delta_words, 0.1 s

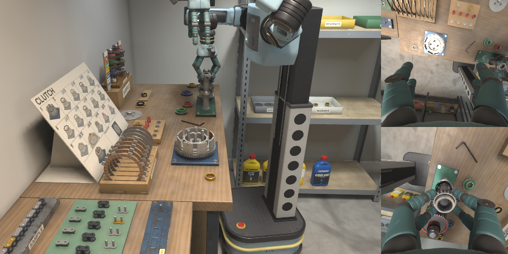R 67 386 1375, -1 100 0, -97 -1 -25, 28, tips 19 -21 129, 19 23 130, -19 24 130, -19 -23 130. L 25 175 1058, 0 100 0, -11 0 99, 112, tips 19 66 131, 19 -66 131, -19 -66 131, -19 66 131. Base. Camera 561, 0 42 91, 100 0 0

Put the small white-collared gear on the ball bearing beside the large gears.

R right 1 down 6 tipaway 1 tipleft 1 close 15t498535479i500448456m501447455r501552456 L right 0 B500500500
